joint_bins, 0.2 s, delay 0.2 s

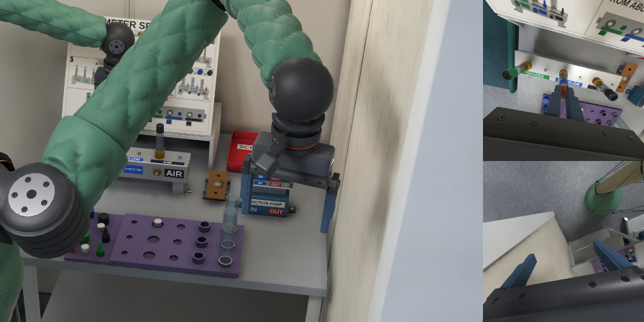R joints 121 14 52 129 49 91 26, 81 -650 565, 0 0 -100, 0 100 0, 110. L joints 106 17 -114 91 105 -71 80, 807 -57 221, 0 0 -100, 21 -98 0, 11. Torso joints 760. Base. Camera -871 -811 1272, 82 20 -54, 28 -96 7

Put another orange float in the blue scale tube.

128 128 128 128 128 128 128 255 127 128 128 129 126 130 129 14 128 128 128 128
